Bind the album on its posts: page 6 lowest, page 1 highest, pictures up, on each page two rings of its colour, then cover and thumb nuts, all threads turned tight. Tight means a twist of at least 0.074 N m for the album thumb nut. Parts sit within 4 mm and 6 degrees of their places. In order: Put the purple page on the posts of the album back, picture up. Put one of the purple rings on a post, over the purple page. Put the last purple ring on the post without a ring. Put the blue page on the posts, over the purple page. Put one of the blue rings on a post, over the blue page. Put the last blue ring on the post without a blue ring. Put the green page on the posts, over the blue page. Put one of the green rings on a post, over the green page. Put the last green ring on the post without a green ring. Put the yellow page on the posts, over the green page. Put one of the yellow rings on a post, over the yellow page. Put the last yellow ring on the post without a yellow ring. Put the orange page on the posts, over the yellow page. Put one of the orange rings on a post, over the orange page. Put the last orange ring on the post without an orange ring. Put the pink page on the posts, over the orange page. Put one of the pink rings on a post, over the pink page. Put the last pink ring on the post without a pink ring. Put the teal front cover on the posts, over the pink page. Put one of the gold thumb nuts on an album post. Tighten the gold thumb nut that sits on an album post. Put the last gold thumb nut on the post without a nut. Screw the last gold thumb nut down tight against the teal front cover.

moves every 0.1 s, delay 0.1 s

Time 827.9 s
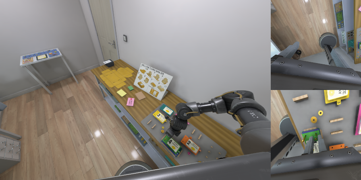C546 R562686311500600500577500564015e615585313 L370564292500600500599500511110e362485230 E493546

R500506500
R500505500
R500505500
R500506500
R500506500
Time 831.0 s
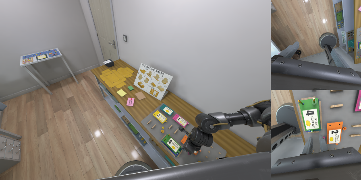C546 R582678283500600500567500574022e639578287 L370564292500600500599500511110e362485230 E493546

R530509458500493500500
R531510458500492500500
R531510458500492501500
R532510458500493501500
R531511460501494500500
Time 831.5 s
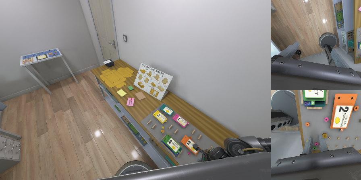C546 R598683261500600499557501582022e650570264 L370564292500600500599500511110e362485230 E493546

R528514463501495500500
R525517468501496500500
R518519477500497501500
R510518487500498501500
R503511495
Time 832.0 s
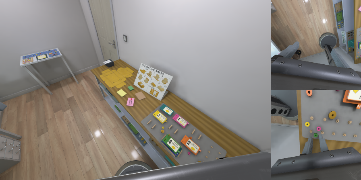C546 R611692244500600500551500586022e650573259 L370564292500600500599500511110e362485230 E493546

hold
hold
hold
R500500500
R500501500
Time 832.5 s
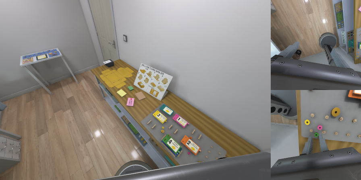C546 R611693244500600500551500586022e650573259 L370564292500600500599500511110e362485230 E493546

R501506500
R501511501
R500514501
R500515500
R500513500
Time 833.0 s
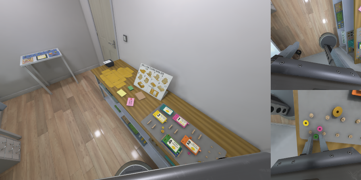C546 R611699244500600500551500586022e649578260 L370564292500600500599500511110e362485230 E493546

R501509500
R500504500
hold
R500500500
R500500500500500500490
hold
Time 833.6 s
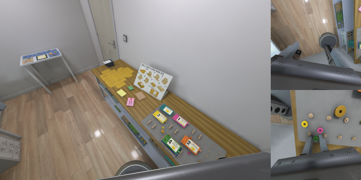C546 R611701244500600500551500586022e648580261 L370564292500600500599500511110e362485230 E493546

hold
hold
hold
hold
R498490502500500500494
R494480506500501500500
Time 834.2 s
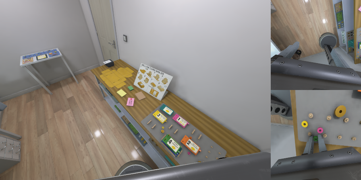C546 R611700244500600500551500586016e648579261 L370564292500600500599500511110e362485230 E493546

R483476517500502499500
R472477528500504499500
R464480536500506500500
R462484538500506501500
R461488539500506500500
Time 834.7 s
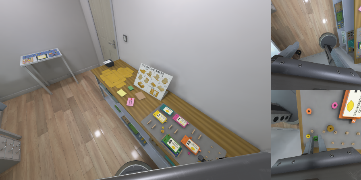C546 R595688261500600500558500582016e648576265 L370564292500600500599500511110e362485230 E493546

R462489540499507500500e480519543
R462489540499508500500e473520553
R462488539500508499500e466519558
R462489539500508499500e459515560
R462489539499508499500
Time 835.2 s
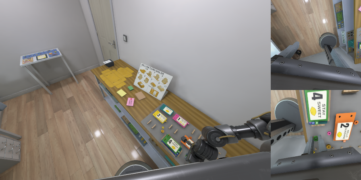C546 R576683280499600501568500574016e634585292 L370564292500600500599500511110e362485230 E493546

R462490539499507499500
R461490539500507499500
R463494537500506499500
R466499534500505500500
R475507525500503500500
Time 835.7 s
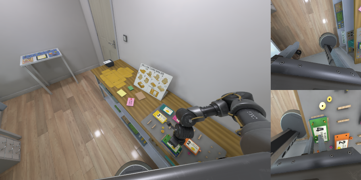C546 R557679300500600500575500566016e612586315 L371564292500600500599500511110e362485230 E493546

R486512515500502500500
R494509506
hold
hold
hold
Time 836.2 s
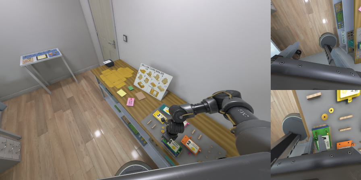C546 R553682304500600500577500564016e608588317 L370564292500600500599500511110e362485230 E493546

R500500500
R500501500
R501503500
R501504499
R500504499
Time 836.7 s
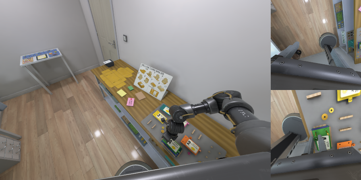C546 R553683304500600500577500564016e608589316 L370564292500600500599500511110e362485230 E493546

R500504500
R500504500
R500504500
R500505500
R500505500
